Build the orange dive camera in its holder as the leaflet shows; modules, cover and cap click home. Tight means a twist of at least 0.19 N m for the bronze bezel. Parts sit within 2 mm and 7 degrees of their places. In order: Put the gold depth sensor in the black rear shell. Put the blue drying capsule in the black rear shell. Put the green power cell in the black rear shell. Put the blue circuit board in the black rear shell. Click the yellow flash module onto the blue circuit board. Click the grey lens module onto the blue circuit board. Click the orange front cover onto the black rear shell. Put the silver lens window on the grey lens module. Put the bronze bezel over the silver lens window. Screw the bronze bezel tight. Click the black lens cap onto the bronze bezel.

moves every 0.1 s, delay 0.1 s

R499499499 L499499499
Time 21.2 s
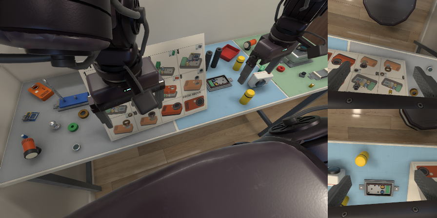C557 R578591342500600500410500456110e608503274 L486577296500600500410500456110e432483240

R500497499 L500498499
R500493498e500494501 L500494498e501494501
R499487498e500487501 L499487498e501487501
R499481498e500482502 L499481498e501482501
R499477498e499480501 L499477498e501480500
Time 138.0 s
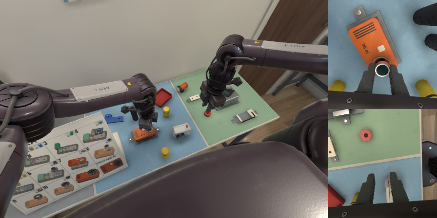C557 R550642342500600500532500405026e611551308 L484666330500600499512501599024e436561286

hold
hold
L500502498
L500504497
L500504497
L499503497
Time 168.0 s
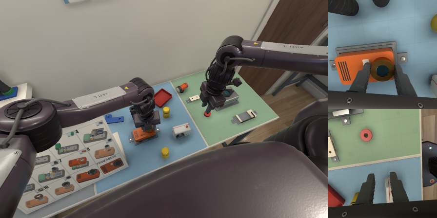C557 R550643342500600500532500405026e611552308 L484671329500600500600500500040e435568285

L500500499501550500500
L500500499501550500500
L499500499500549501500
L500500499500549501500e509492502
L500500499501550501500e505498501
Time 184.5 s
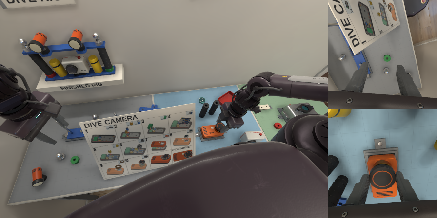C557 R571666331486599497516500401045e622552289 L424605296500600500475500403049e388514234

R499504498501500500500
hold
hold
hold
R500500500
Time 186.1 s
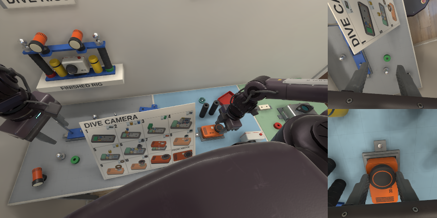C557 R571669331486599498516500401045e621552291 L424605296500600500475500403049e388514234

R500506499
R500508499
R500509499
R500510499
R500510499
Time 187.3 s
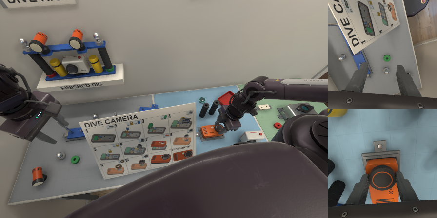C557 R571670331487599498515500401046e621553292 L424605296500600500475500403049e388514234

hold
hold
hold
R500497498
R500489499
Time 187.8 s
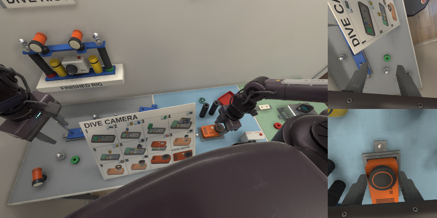C557 R571669331487599498515500401055e621552292 L424605296500600500475500403049e388514234

R500478499
R502464499
R505453499e508498476
R507450500e507500475
R509454500e506501479
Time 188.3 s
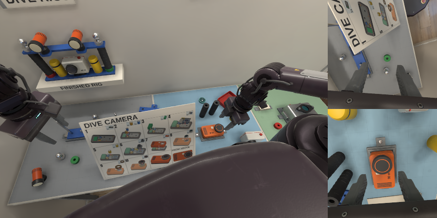C557 R573649331487599498515500401055e625551280 L424605296500600500475500403049e388514234

R508465500
R505476500
R502487500
hold
hold
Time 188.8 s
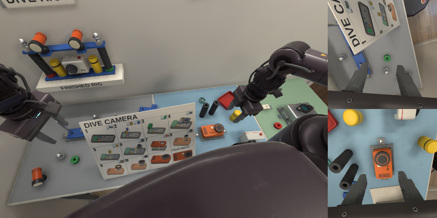C557 R576638332487599498515500401055e626551275 L424605296500600500475500403049e388514234

R499500498
hold
hold
hold
hold
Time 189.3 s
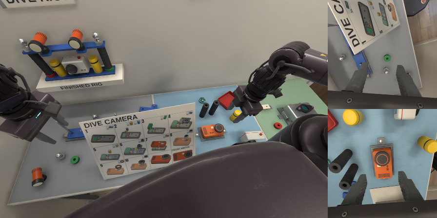C557 R576638332487599498516500401055e626551275 L424605296500600500475500403049e388514234

hold
hold
hold
hold
hold
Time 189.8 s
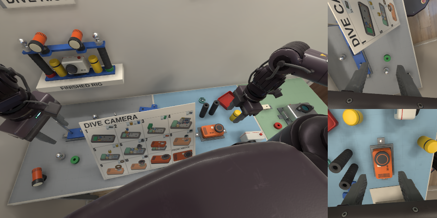C557 R576638332487599498516500401055e626551275 L424605296500600500475500403049e388514234

done
